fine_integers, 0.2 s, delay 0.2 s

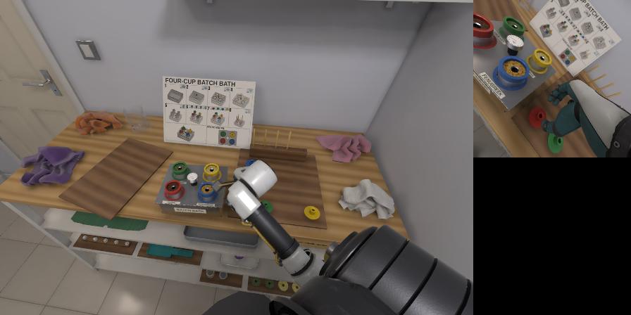R 399 -335 87, 0 0 -100, 91 -41 0, 40, tips 15 19 125, 24 75 126, 6 73 126, -10 40 66, -22 39 60. Base. Head -37 45. Camera 55 -54 695, 57 -43 -70, -60 -80 0
39940,-33499,8723,26379,16988,16,3992,1544,1893,12450,2376,7456,12559,594,7314,12551,-968,4023,6613,-2171,3866,5960,0,0,0,-6480,7790

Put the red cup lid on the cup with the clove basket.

39191,-33678,6224,26116,17409,47,3338,1538,2327,12401,2373,7048,12499,593,7021,12491,-974,4027,6624,-2155,3865,5967,15,-17,0,-6474,7792
